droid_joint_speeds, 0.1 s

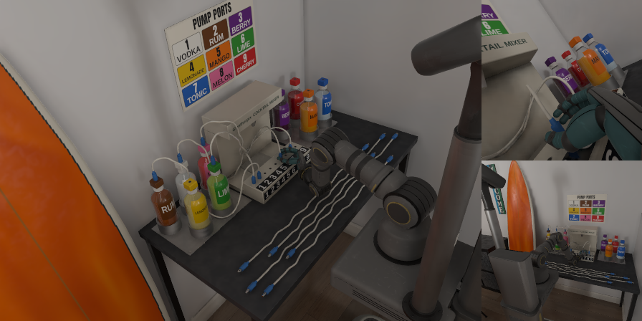R joints 7 72 -17 93 11 -73 94, 620 -197 84, 97 24 -7, 25 -96 14, 22, tips 13 22 105, 20 57 105, 5 57 105. Torso joints 578. Base. Camera -172 797 1072, 56 -55 -62, -75 -65 -11

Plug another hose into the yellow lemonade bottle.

[-0.06, -0.19, -0.17, 0.47, -0.08, -0.24, 0.20, 0.71, 0.000, 0.000, 0.000, 0.000, 0.000, 0.000, 0.000, 0.000, 0.000, -0.008, 0.000, 0.000, 0.00]
